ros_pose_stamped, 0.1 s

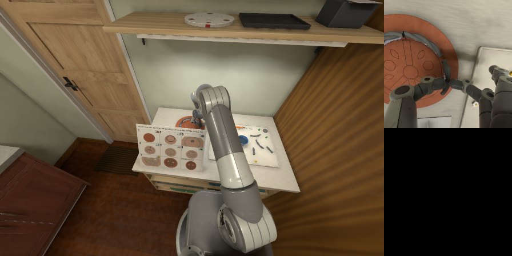R 702 158 907, 0 -12 -99, 2 -99 12, 7, tips 0 -18 158, 30 100 173, 0 13 160, -30 100 173. Base. Camera 16 165 1702, 63 6 -77, 10 -100 0
pose: {position: {x: 0.7025, y: 0.1575, z: 0.9072}, orientation: {x: 0.998, y: 0.010, z: 0.002, w: 0.059}}
gripper: {position: 0.0071}
thumb: {thumb_x: 0.0000, thumb_y: -0.0177, thumb_z: 0.1582}
index: {index_x: 0.0303, index_y: 0.1004, index_z: 0.1733}
middle: {middle_x: 0.0000, middle_y: 0.0127, middle_z: 0.1599}
ring: {ring_x: -0.0303, ring_y: 0.1000, ring_z: 0.1731}
base: {forward: 0.0000, left: 0.0000, turn_left: 0.000}

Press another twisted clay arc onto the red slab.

pose: {position: {x: 0.7024, y: 0.1573, z: 0.9074}, orientation: {x: 0.998, y: 0.011, z: 0.002, w: 0.059}}
gripper: {position: 0.0000}
thumb: {thumb_x: 0.0000, thumb_y: -0.0154, thumb_z: 0.1563}
index: {index_x: 0.0303, index_y: 0.1000, index_z: 0.1732}
middle: {middle_x: 0.0000, middle_y: 0.0080, middle_z: 0.1581}
ring: {ring_x: -0.0303, ring_y: 0.0997, ring_z: 0.1733}
